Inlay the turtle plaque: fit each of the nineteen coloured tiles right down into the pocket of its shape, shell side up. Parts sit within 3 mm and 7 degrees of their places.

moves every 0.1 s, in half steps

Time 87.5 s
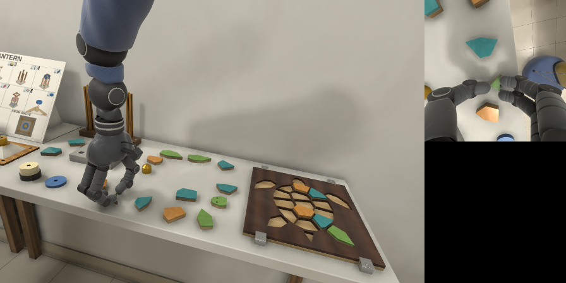C523 R449598381499600501453500412014t500480659i515517660m485517661e499439316

Rt500502498i500500499m500499499
Rt500503498
Rt500504498i500498499m500497499
Rt500504499i500497499
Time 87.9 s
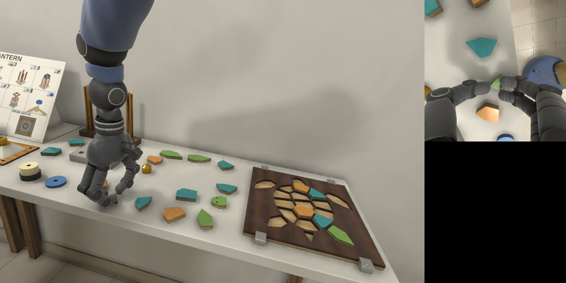C523 R449598381499600501453500412014t500480658i515517660m485517660e499439316

hold
hold
R499484498
R501468497
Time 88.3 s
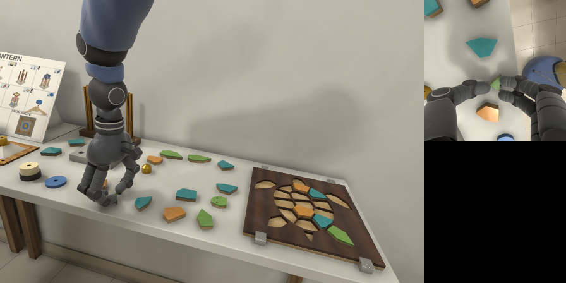C523 R449598381499600500453500412014t500480659i515517660m485517661e499438315

R515452495500504500500
R538446491500510500500
R572454487500516500500e493464436
R601472484500520500500e495472436
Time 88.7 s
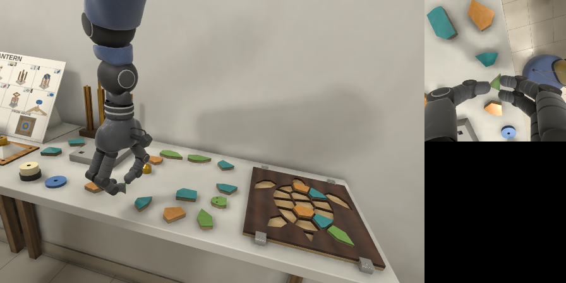C523 R458588379499600501447500415014t500480659i515517660m485517661e497430304

R618488482500524500500e499484443
R624494480499526498500
R624496480499528498500
R624496480499530498500
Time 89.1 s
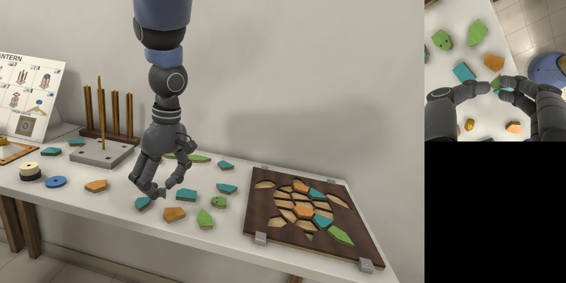C523 R481587376499600501434500425014t500480659i515517660m485517661e497427293

R624496480499530498500
R624496480501530497500
R622498481501530497500
R624496480501532497500e508514494
